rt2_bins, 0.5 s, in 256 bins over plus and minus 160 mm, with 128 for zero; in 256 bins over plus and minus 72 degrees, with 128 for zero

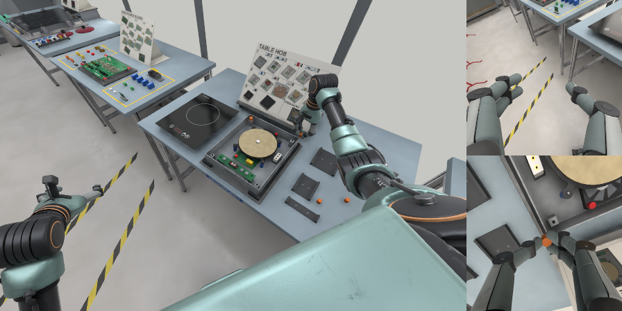R 535 -524 962, 0 1 -100, 99 14 0, 4, tips 0 -10 145, 12 11 147, -12 11 147. L 510 294 1064, 80 13 -59, -2 -97 -24, 69, tips 0 43 146, 12 -43 147, -12 -43 146. Base. Head -22 52. Camera 123 -29 1537, 57 -23 -79, -37 -93 0

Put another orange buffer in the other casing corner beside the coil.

0 136 138 127 127 128 198 255 128 127 128 128 126 127 128 128 128 128 128 128 128 128 128 114 128 128 128 128 128 128 128 128 128 128 128 128 128 128
